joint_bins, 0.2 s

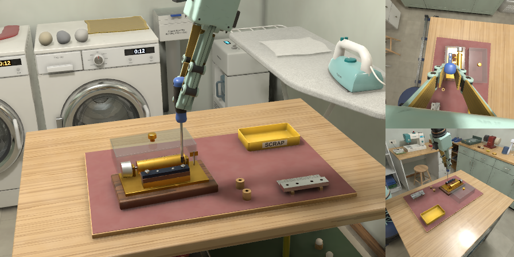R joints 49 24 114 29 34 -72, 572 -476 247, 33 4 -94, 1 -100 -4, 30. Torso joints 145. Camera 755 580 652, -17 -90 -41, -98 20 -3

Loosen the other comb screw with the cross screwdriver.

123 124 137 121 109 180 1 128
